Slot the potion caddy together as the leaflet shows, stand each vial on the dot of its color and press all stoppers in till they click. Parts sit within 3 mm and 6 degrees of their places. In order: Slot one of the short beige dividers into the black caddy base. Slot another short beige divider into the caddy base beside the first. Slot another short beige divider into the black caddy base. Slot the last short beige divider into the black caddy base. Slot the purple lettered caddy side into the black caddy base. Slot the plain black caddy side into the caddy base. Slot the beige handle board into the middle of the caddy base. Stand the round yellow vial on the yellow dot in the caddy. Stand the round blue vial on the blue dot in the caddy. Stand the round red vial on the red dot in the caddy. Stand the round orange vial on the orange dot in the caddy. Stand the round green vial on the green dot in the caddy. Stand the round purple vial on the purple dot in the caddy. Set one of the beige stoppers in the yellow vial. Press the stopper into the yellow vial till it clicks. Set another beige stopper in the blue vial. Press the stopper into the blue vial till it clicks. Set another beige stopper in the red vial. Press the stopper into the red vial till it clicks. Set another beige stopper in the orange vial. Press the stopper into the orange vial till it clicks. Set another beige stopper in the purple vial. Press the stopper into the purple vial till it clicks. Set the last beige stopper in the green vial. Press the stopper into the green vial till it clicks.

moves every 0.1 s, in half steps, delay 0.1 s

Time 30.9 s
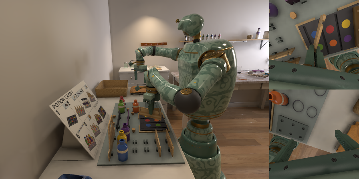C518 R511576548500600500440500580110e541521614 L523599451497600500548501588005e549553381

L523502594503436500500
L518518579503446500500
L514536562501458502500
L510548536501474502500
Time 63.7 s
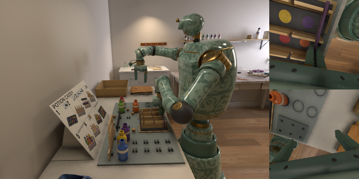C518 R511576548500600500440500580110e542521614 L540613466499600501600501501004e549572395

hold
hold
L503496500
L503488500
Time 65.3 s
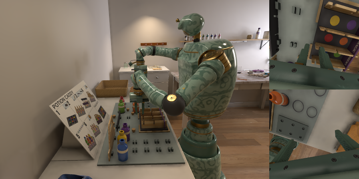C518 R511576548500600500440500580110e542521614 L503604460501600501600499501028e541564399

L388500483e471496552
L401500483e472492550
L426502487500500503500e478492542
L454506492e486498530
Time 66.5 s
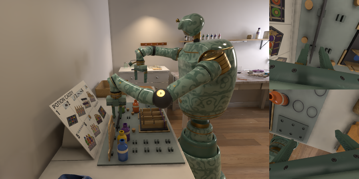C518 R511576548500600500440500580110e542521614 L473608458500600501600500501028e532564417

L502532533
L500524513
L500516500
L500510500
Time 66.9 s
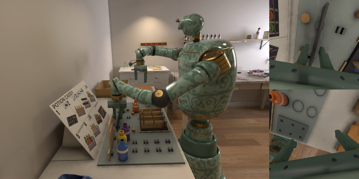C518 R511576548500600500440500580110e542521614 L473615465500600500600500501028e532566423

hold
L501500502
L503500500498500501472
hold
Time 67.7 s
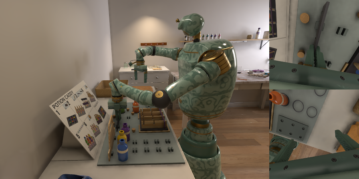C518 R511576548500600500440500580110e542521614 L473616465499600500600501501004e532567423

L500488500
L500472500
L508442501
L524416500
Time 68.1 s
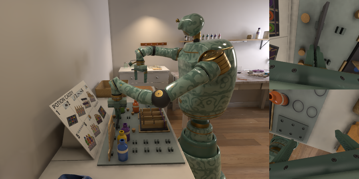C518 R510576548500600500440500580110e542521614 L473612465499600500600501501004e532566423

L558414500
L591432501
L616462500
L628484498
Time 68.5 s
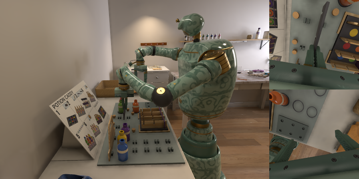C518 R511576548500600500440500580110e542521614 L487597466497600500600503501004e532560413

L618498499e522496449
L598502500e518500466
L561508500
L530512501
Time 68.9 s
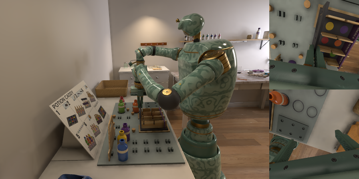C518 R511576548500600500440500580110e542521614 L509596466498600500600502501004e536559401

L511516501
L503516500
hold
hold
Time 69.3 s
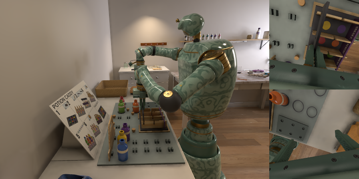C518 R511576548500600500440500580110e542521614 L511600466499600500600501501004e538561400

hold
L503502500
L504504499502502499500
L504508499
L503510500
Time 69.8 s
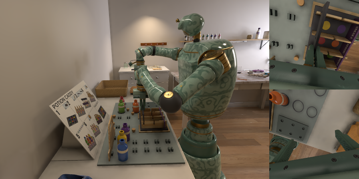C518 R511576548500600500440500580110e542521614 L511600466500600501600500500004e538562400

L501510502501498502500
L500510500
L502510499500500500500
L502510499
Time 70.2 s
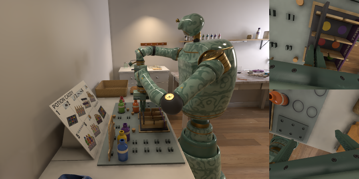C518 R511576548500600500440500580110e542521614 L512603466499600501600500501004e540564400

L501510502
L501510502
L500510500
L502510499
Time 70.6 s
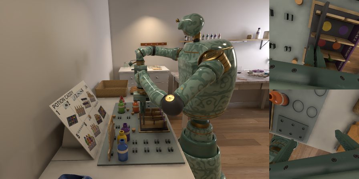C518 R511576548500600500440500580110e542521614 L512605466500600501600500501004e540565400

L502510499
L500510500
L500510500
L501510502e508516503
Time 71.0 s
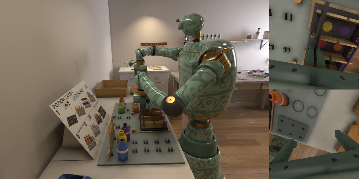C518 R511576548500600500440500580110e542521614 L511608466500600501600500501004e541567401

L503512500
L502512499
L500510500
L501510502
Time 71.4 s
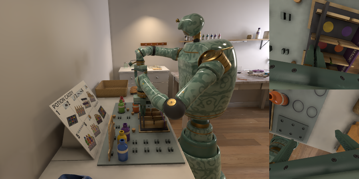C518 R511576548500600500440500580110e542521614 L512610466500600501600500501004e543570401

L501510502
L502510499
L502510499
L502508499
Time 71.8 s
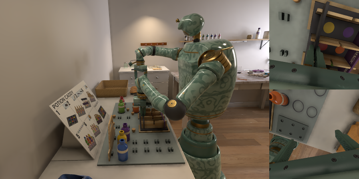C518 R511576548500600500440500580110e542521614 L512612466500600501600500501004e544571402

L500506500
hold
hold
L500500500500500500500
hold
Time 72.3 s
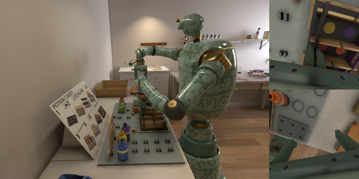C518 R511576548500600500440500580110e542521614 L512613466500600500600500501004e544572402

hold
hold
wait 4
L500498500500500500524
hold
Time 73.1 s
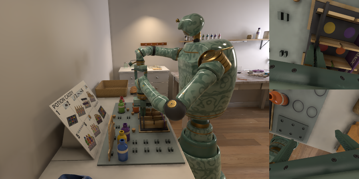C518 R511576548500600500440500580110e542521614 L511613466500600500600500501005e544572402

hold
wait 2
L503496500
L503488500501500502500
L500464497
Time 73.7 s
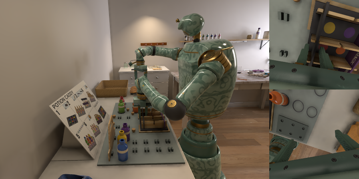C518 R511576548500600500440500580110e542521614 L512613466500600500600500501028e544571402

L498434494
L486412481
L473404463
L459406440e490432464
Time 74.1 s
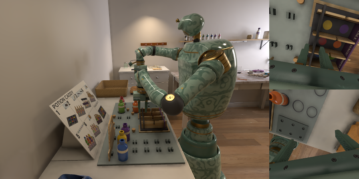C518 R511576548500600500440500580110e542521614 L510601464499600501600501501028e540562399

L448414424
L438436413
L432460403
L429480400
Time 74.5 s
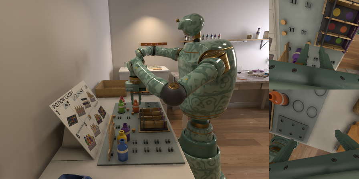C518 R511576548500600500440500580110e542521614 L500584449499600501600501501028e539549391

L429494400500500500500e511506488
L428500398e506514498
L428504398e500512506
L435502406e492498509
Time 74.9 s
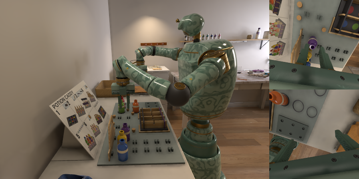C518 R511576548500600500440500580110e542521614 L485581428500600502600500501028e542549388

L444502419e489490509
L459500440
L477500467
L490502488
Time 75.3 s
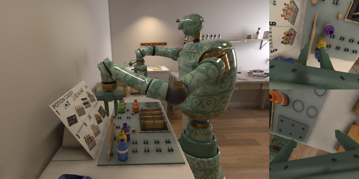C518 R511576548500600500440500580110e542521614 L473581410500600502600500501028e539548389

L497500497
hold
hold
L500502500
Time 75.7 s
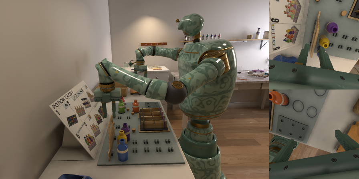C518 R511576548500600500440500580110e542521614 L472581409500600501600500501028e539548390

L500514500
L501528502
L503542500
L502548499498500501500
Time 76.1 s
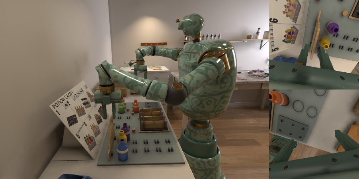C518 R511576548500600500440500580110e542521614 L472584409500600501600500501028e539550390

L500548500
L501542502
L501534502
L500526500
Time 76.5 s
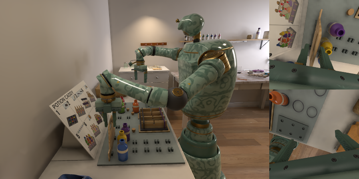C518 R511576548500600500440500580110e542521614 L472594409499600500600501501028e541555391

L502518499
L503510500
L502504499
hold
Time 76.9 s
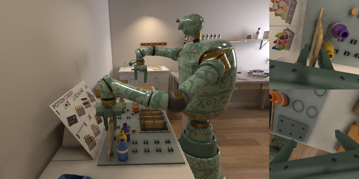C518 R510576548500600500440500580110e542521614 L472599409499600500600501501028e542557392

hold
L501498502499500498472
hold
L500500500500500500500
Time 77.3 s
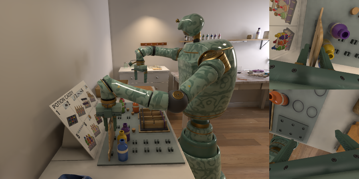C518 R511576548500600500440500580110e542521614 L472599409500600500600500501016e541557392

hold
hold
hold
L502490499
L502476499
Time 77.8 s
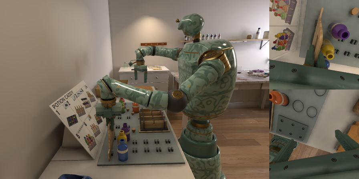C518 R511576548500600500440500580110e542521614 L472599409500600500600500501005e541557392

L501446502
L504418505
L513404515
L528402529
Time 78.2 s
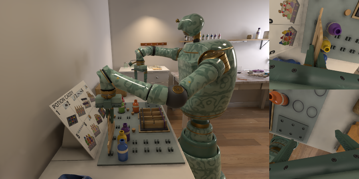C518 R510576548500600500440500580110e541521614 L472586409499600500600501501005e540552390

L550420552
L570444572
L584472586e515462474
L590490592
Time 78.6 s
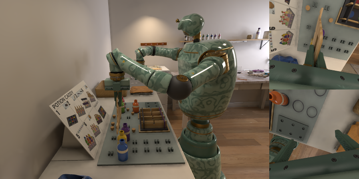C518 R511576548500600500440500580110e541521614 L483572421498600499600502501005e542541385

L591498593
L592500595
L589500595
L591500596
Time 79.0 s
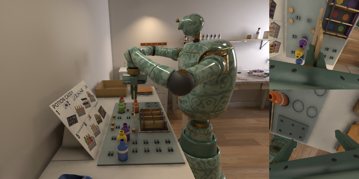C518 R511576548500600500440500580110e541521614 L502572441499600499600501501005e543536383

L590498592e471488533
L587502589e466492543
L575516578
L558532561
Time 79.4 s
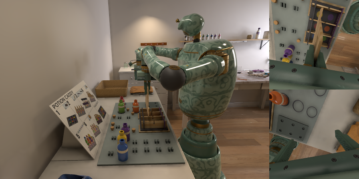C518 R511576548500600500440500580110e541521614 L520572459499600499600501501005e537534389

L536544535
L517546517
L507534505
L503518500
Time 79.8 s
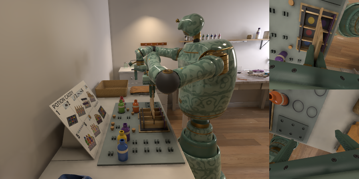C518 R511576548500600500440500580110e541521614 L526581466500600500600500501005e533538395

hold
hold
L501500502
hold
hold
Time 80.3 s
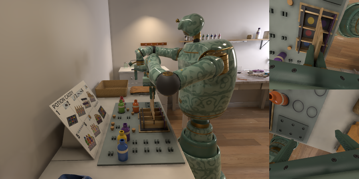C518 R511576548500600500440500580110e542521614 L526582466500600500600500501005e534540395

L502502499
L502506499
L502508499500498500500
L502508499
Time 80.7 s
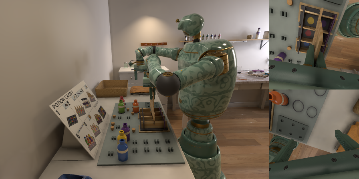C518 R511576548500600500440500580110e542521614 L526583466500600500600500501005e534541395

L502510499
L500512500
L501512502
L501510502e503516503
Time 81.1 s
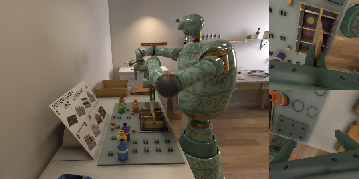C518 R511576548500600500440500580110e542521614 L526586466500600500600500502005e534543395

L502510499
L502510499
L500510500
L501510502
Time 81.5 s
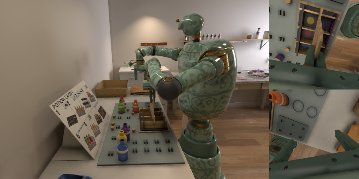C518 R511576548500600500440500580110e542521614 L526588466500600500600500502005e535546395

L501510502
L502510499
L502510499
L500510500
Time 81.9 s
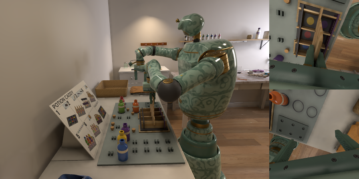C518 R511576548500600500440500580110e542521614 L526590466500600500600500502005e536548395

L500510500
L500512500
L502512499
L503510500
